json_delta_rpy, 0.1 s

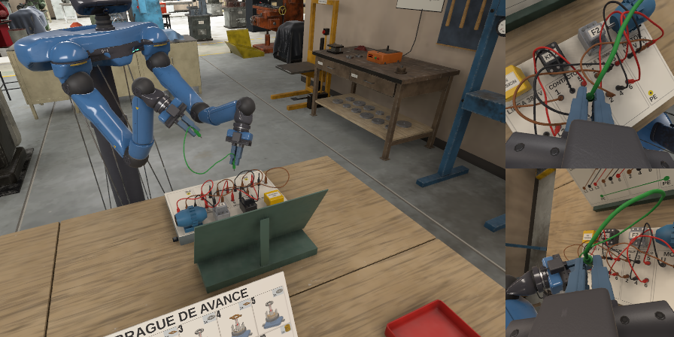R 624 -156 377, 72 24 -65, -22 -81 -55, 11. L 698 -31 212, 7 -52 -85, -97 -25 7, 11. Base. Camera 1362 -924 846, -47 72 -51, 85 53 -2

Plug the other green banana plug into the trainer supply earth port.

{"right": {"rotation": {"roll": -0.1, "pitch": 0.2, "yaw": 0.0}, "grip": 0.00}, "left": {"position": {"x": 1.0, "y": 2.3, "z": 0.0}, "rotation": {"roll": 0.2, "pitch": 0.2, "yaw": 0.0}, "grip": 0.00}}
